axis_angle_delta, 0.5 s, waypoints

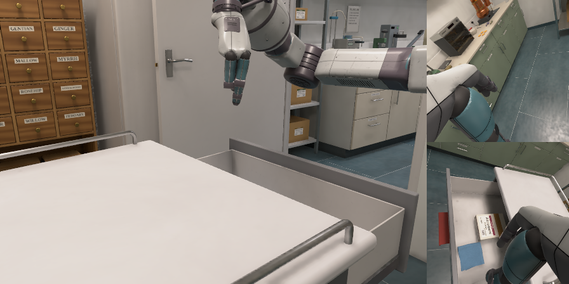R 160 -738 1033, -25 -6 -97, 95 18 -26, 30, tips 21 23 153, 22 93 155, 9 54 93. L 592 -106 1176, 0 0 -100, -100 0 0, 119, tips 22 14 152, 30 -130 154, 6 -130 154. Camera 981 -621 1156, -94 -20 -29, -20 98 -1

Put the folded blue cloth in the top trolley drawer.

done
